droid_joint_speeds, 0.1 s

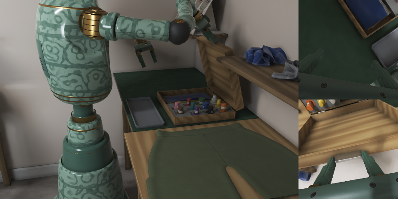R joints 88 35 -72 98 82 -109 -78, 614 -187 356, 65 -12 -75, 18 98 0, 60. L joints 64 53 -74 122 88 -80 34, 425 148 174, 24 -35 -91, -83 -55 -1, 110. Torso joints 386. Base. Camera -202 -1395 630, 35 86 -38, 93 -38 -1

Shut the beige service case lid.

[-0.02, 0.08, -0.06, 0.30, 0.07, -0.13, 0.28, 0.48, 0.00, -0.01, 0.00, 0.00, 0.00, 0.00, 0.00, 0.00, 0.000, 0.000, 0.000, 0.00]
